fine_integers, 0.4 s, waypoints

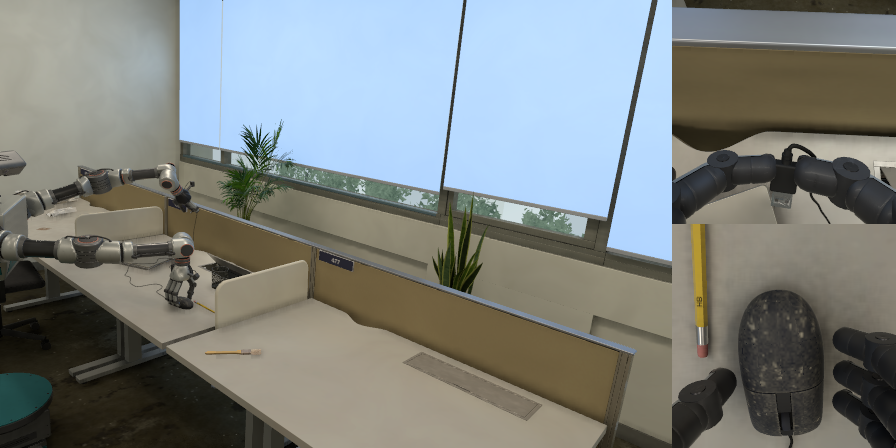R 756 -283 30, -1 0 -100, -77 -64 1, 62, tips 0 -40 145, 23 39 147, 0 39 147, -23 39 147. L 846 370 240, 57 36 -74, 48 -88 -5, 8, tips 0 15 128, 23 -78 145, 0 -11 130, -23 -79 145. Base. Camera 667 -2303 861, 33 92 -24, 95 -32 7
75565,-28262,3027,28444,-13240,-82,6186,0,-4009,14471,2303,3890,14661,0,3948,14689,-2303,3926,14679,84603,36965,24026,-26603,-6496,-10001,823,0,1457,12778,2303,-7828,14475,0,-1136,12992,-2303,-7897,14468,0,0,0

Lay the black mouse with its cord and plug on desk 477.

75565,-28262,2227,28448,-13243,-71,6236,0,-4007,14467,2303,3828,14659,0,3825,14684,-2303,3851,14677,84623,36979,23926,-26604,-6496,-9998,0,0,-48,11865,2303,-7891,14430,0,1369,11279,-2303,-7759,14497,35,-67,-5
